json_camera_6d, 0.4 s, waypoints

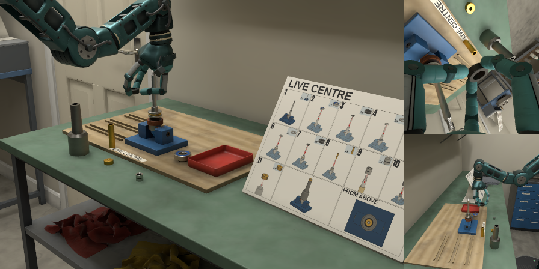R -177 -117 1457, -49 76 43, -81 -58 8, 27, tips 0 -14 136, 21 12 152, -23 14 154. Camera 552, -1 -95 -32
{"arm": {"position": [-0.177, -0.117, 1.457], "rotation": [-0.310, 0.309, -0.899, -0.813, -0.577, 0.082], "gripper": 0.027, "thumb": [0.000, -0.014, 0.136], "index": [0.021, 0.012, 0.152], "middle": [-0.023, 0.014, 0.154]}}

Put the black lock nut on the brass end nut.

{"arm": {"position": [-0.236, 0.018, 1.459], "rotation": [-0.519, 0.280, -0.807, -0.731, -0.635, 0.250], "gripper": 0.013, "thumb": [0.000, -0.014, 0.136], "index": [0.010, 0.006, 0.148], "middle": [-0.012, 0.007, 0.149]}}
